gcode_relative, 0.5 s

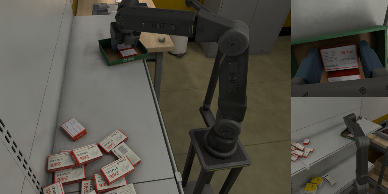R 338 -290 23, 9 -36 -93, -97 -25 0, 63. Camera 390 489 474, -13 -72 -68, -99 16 2

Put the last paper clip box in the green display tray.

G91 G1 X6.0 Y13.8 Z36.6 A1.1 B-1.2 C-2.1 S62.9
